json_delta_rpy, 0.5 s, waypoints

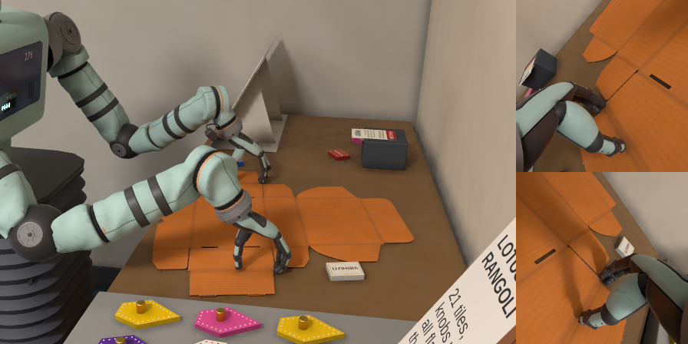R 626 -175 15, -8 -1 -100, 98 19 -8, 56, tips 12 6 105, 18 75 106, 3 74 105. L 549 213 15, -9 -2 -100, -98 -19 9, 54, tips 13 -6 105, 18 -74 106, 4 -72 105. Base. Camera 735 -1051 556, -12 92 -38, 99 13 2

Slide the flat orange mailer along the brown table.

{"right": {"position": {"x": -96.0, "y": -15.8, "z": -5.7}, "rotation": {"roll": -0.2, "pitch": 1.4, "yaw": -2.9}, "grip": 0.65, "thumb": {"thumb_x": 0.1, "thumb_y": 0.0, "thumb_z": 0.0}, "index": {"index_x": 0.0, "index_y": -4.0, "index_z": 0.0}, "middle": {"middle_x": -0.2, "middle_y": -3.0, "middle_z": 0.1}}, "left": {"position": {"x": -75.4, "y": -12.6, "z": -5.4}, "rotation": {"roll": 0.1, "pitch": 1.5, "yaw": -2.8}, "grip": 0.65, "thumb": {"thumb_x": 0.1, "thumb_y": 0.0, "thumb_z": 0.0}, "index": {"index_x": 0.1, "index_y": 2.5, "index_z": 0.0}, "middle": {"middle_x": -1.0, "middle_y": 2.4, "middle_z": 1.0}}}
